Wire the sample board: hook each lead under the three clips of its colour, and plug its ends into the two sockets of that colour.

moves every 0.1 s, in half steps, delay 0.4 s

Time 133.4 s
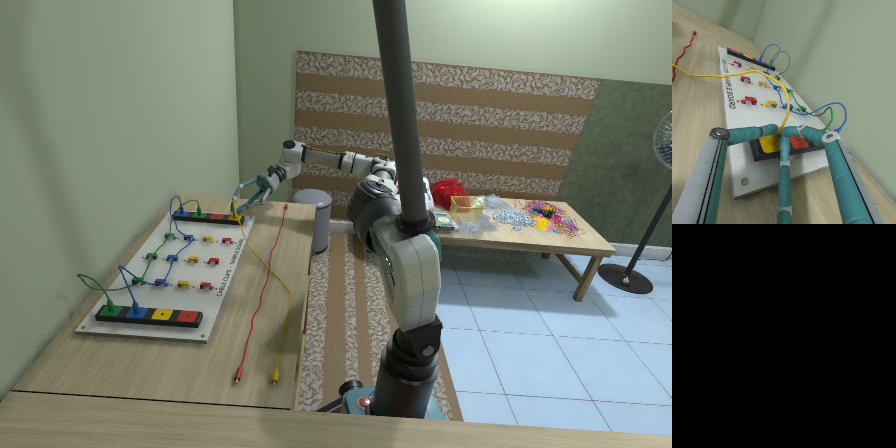C530 R428667558443530424421503561003t500484699i503499699m497503699e554635586

Rt500501501i511508501m491504501
Rt500501500i511508501m491504501
Rt500501500i508505501
hold
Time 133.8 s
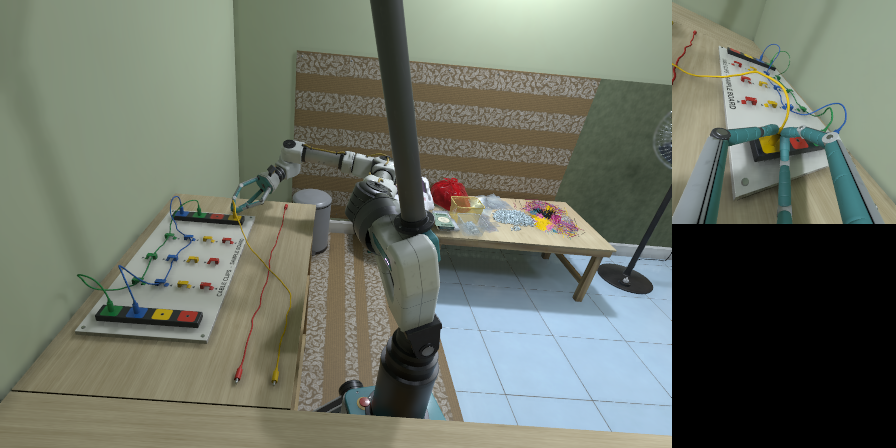C530 R428667558443531424421503561002t500485699i502500699m496504699e555635586

Rt500501499
R503500505
R517488523
R532470544t500502500
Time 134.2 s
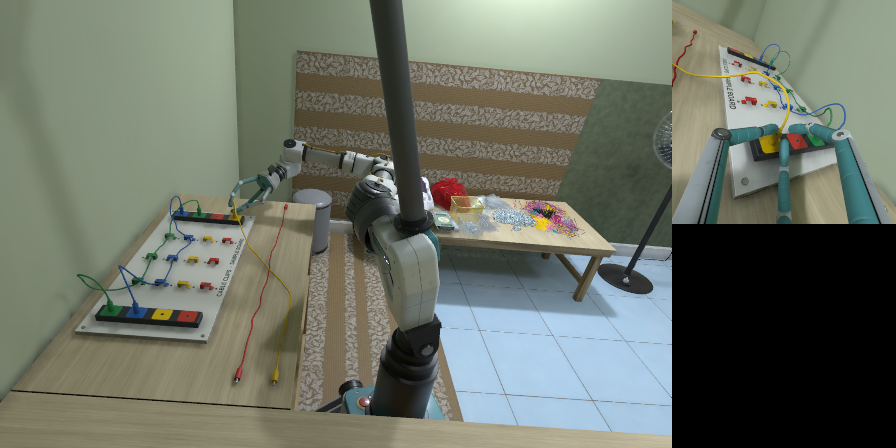C530 R428666558443531424421502561018t500484700i513508700m487508700e556634586

R542430553t500501500
R541392551500498500500t500497500i503502500m497501500e520484496
R535366527503492505500
R533364498504482512500i502501500
R532402454510464524500
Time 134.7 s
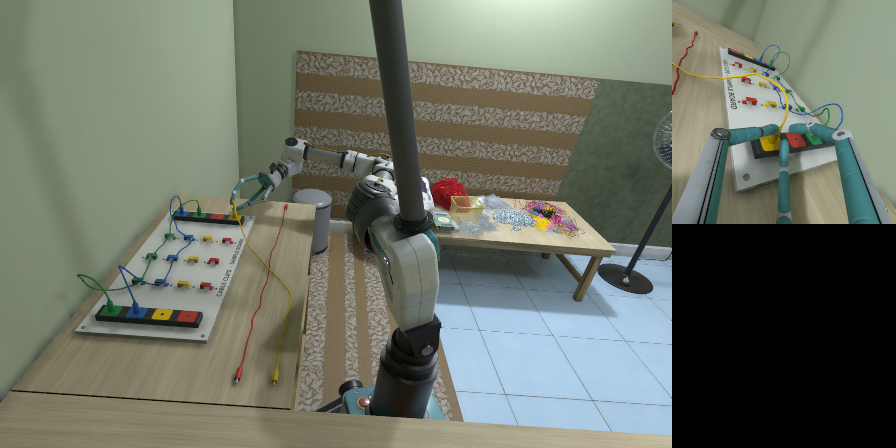C530 R430664561443531424421502561018t500485699i513508700m487508700e557634585

R532448415514448535500
R531488388516436543500
R532506377518430547500e452524507
R532514372519428549500e443524508
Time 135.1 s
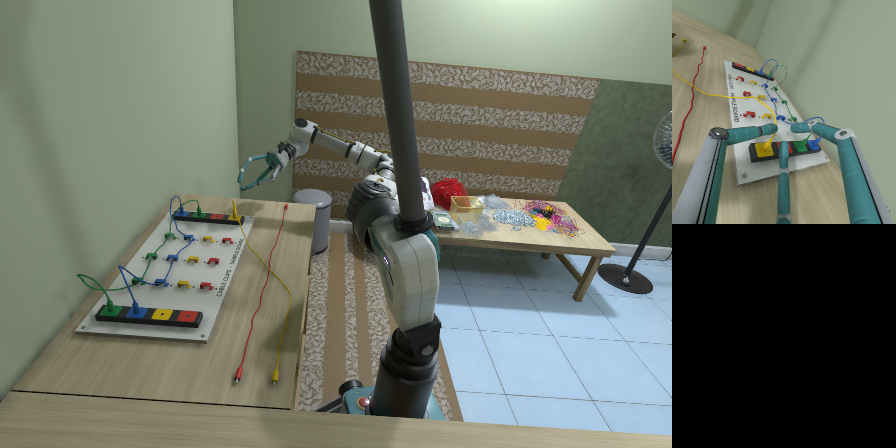C530 R436645566445531423419499558024t500482699i516509700m484509700e559632585

R533514369520428551500
R533516369520428551500
R533514367521428548500
R535512366521428548500
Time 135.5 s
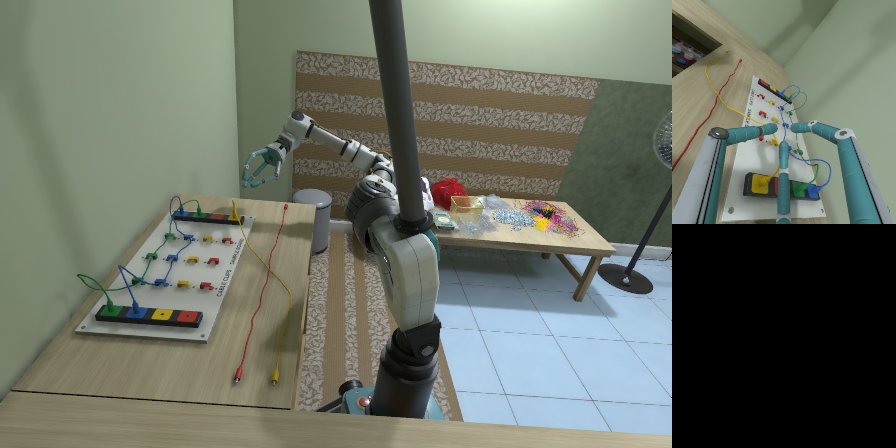C530 R442639549465529411407477529024t500482699i516509700m484509700e554634586

R533514365521428548500
R534512364519428549500e408474506
R534512364519430549500e402466502
R536512363519430549500e392456496
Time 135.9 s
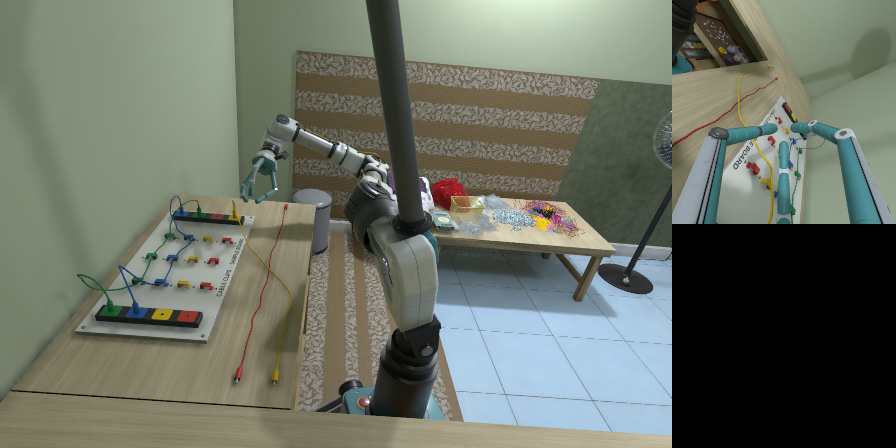C530 R449641527493533406414450488024t500482699i516509700m484509700e543635588

R538512362521430548500e380442491
R537512360521430548500
R539510360519430549500
R541510360519430549500
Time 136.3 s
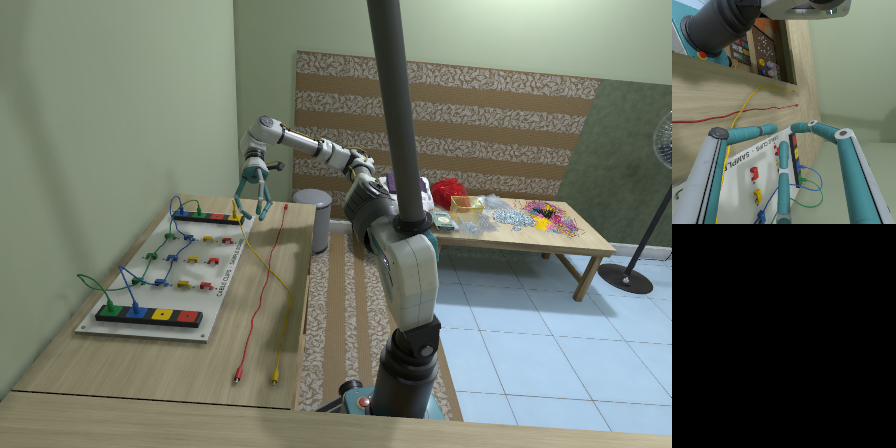C530 R456644505520546413443434452024t500482699i516509700m484509700e529631589

R545510358519430549500
R545510358519430549500e340392415
R547510358519430549500e338378391
R547510358519430549500
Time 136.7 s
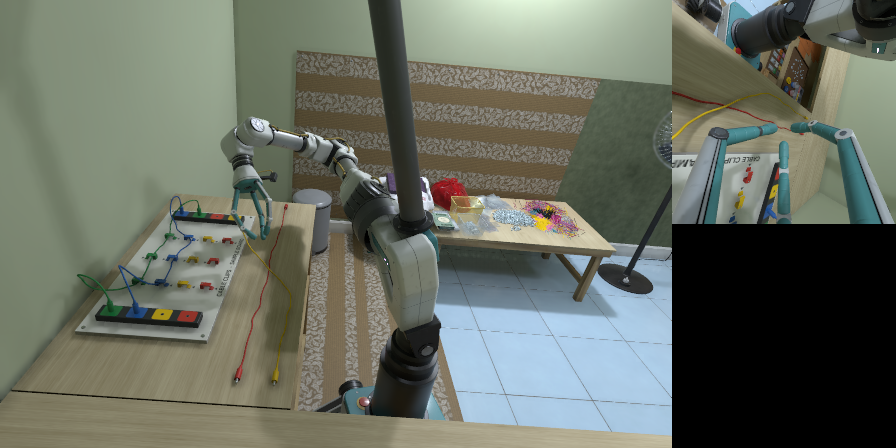C530 R463646483536563431486431429024t500482699i516509700m484509700e510621587

R549512358519430549500
R549512358517430550500e362374313
R552514359517430550500e381376289
R554514358519430549500e402380269
